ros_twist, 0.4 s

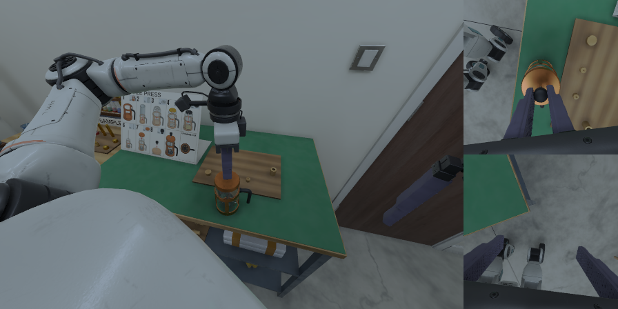R 421 -128 235, 0 0 -100, 0 -100 0, 128. L 349 271 177, 1 0 -100, 68 74 0, 22. Base. Head 42 40. Camera 132 56 493, 57 51 -64, 67 -74 0

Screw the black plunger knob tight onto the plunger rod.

right_twist: {linear: {x: 0.000, y: 0.000, z: 0.000}, angular: {x: 0.00, y: 0.00, z: 0.00}}
right_gripper: {position: 0.128}
left_twist: {linear: {x: 0.000, y: 0.000, z: 0.007}, angular: {x: 0.01, y: 0.00, z: -0.06}}
left_gripper: {position: 0.035}
cmd_vel: {linear: {x: 0.000, y: 0.000}, angular: {z: 0.000}}
head: {pan: 0.00, tilt: 0.00}
